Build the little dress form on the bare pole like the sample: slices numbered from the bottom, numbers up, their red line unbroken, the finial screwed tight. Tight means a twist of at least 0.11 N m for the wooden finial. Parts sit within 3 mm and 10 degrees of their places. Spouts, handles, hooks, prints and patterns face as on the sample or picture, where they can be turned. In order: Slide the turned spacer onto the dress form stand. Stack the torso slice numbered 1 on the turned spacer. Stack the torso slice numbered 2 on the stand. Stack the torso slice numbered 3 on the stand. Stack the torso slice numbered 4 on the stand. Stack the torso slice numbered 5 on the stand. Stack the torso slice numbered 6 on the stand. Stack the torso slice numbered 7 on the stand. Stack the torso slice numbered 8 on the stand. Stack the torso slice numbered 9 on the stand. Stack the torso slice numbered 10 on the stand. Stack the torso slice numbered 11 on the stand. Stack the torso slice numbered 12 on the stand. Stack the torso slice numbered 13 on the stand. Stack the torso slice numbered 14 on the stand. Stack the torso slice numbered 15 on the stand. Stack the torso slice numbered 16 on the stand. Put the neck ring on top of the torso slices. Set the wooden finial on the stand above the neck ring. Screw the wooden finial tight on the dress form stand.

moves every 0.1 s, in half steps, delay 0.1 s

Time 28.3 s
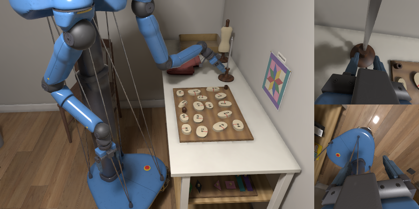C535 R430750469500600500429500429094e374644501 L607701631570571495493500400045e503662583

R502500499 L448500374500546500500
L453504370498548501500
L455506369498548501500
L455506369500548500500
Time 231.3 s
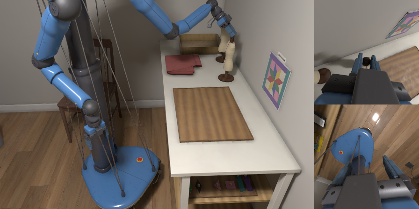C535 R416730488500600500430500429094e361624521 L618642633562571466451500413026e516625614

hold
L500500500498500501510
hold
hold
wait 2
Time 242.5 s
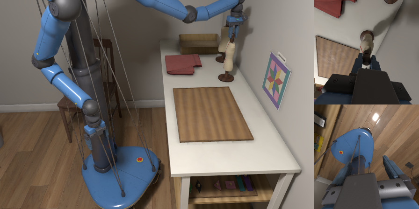C535 R416730488500600500430500429094e361624521 L615646635500600500600500509026e541601609

L500498500500608500500
L500498500500610500500
L499498498500610500500
L499498498499608498500
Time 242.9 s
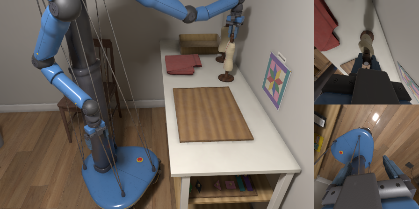C535 R416730488500600500430500429094e361624521 L615646635500600500573500432026e541601609

L500498500500608500500
L500498500500610500500
L500498500500608500500
L500498500500608500500
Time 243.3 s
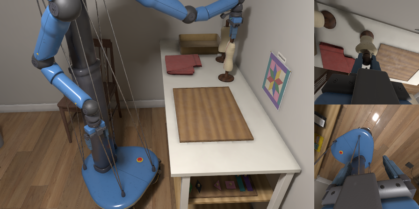C535 R416730488500600500430500429094e361624521 L615646635500600500499500400026e541601609

L500498500500610500500
L499498498500610500500
L499498498500608500500
L499498498500608500500
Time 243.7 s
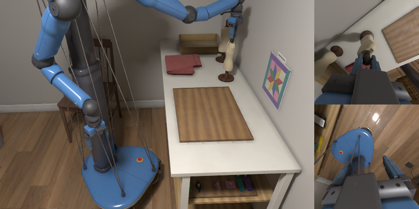C535 R416730488500600500430500429094e361624521 L615646635500600500425500433026e541601609

L499498498500610500500
L499498498500608500500
L499498498500608500500
L500500500500610500500
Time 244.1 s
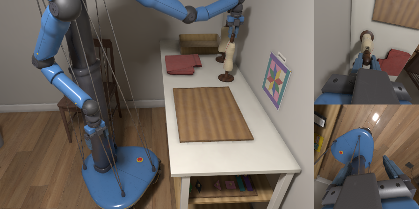C535 R416730488500600500430500429094e361624521 L615646635500600500400500510026e541601609

L500500500500606500500
L499498498500592500500
L499498498500574500510
L500498500500542500500
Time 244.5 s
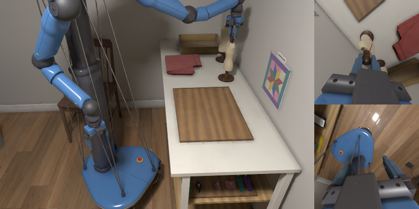C535 R416730488500600500430500429094e361624521 L615646634500600500434500575026e541601609

L500498500500514500500
hold
hold
hold
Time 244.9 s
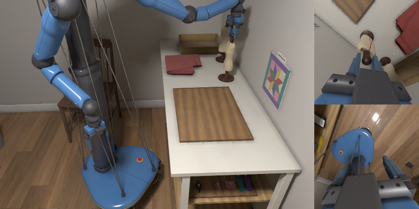C535 R416730488500600500430500429094e361624521 L615645634500600500444500583036e541601609

L498500501500494500500
L498500501500470500500
L500500500500440500500
L500500500500416500500
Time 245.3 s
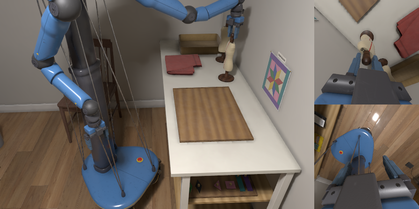C535 R416730488500600500430500429094e361624521 L615646635500600500431500572036e541601609

L499500498500400500500
L499500498500392500500
L500500500500390500500
L500500500500392500500
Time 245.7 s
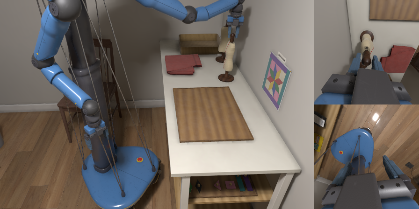C535 R416730488500600500430500429094e361624521 L615646634500600500400500504036e541601609

L500498500500392500500
L500498500500390500500
L500498500500390500500
L498500501500392500500
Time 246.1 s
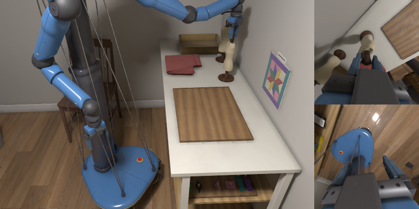C535 R416730488500600500430500429094e361624521 L615646634500600500430500428036e541601609

L498500501500392500500
L500500500500392500500
L500500500500392500500
L500498500500392500500
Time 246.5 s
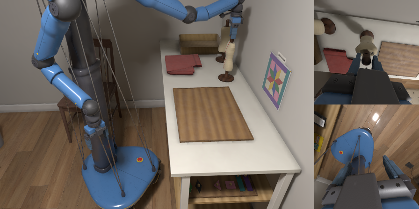C535 R416730488500600500430500429094e361624521 L615646634500600500506500400036e541601609

L500498500500392500500
L500500500500390500500
L500500500500390500500
L500500500499392498500
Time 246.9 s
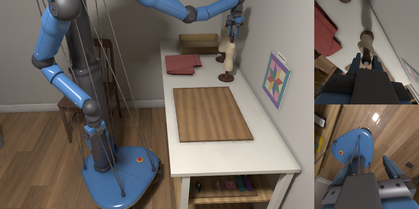C535 R416730488500600500430500429094e361624521 L615646635500600500578500437036e541601609

L500498500499392498500
L499500498500392500500
L499500498500392500500
L500500500500390500500
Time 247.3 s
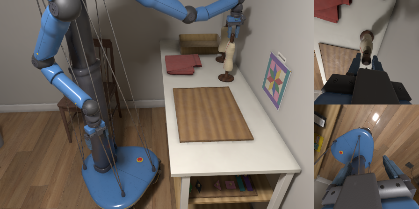C535 R416730488500600500430500429094e361624521 L615646634500600500599500515036e541601609

L500498500500394500500
L500498500500408500500
L500500500500426500500
L498500501500458500500
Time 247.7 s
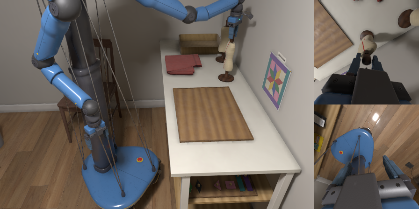C535 R416730488500600500430500429094e361624521 L615646634500600500563500578036e541601609

hold
L500500500500498500500
hold
hold
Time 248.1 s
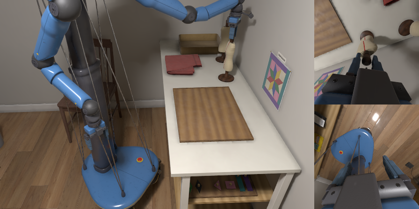C535 R416730488500600500430500429094e361624521 L615646634500600500552500585036e541601609

L500498500500502500486
hold
hold
hold
hold
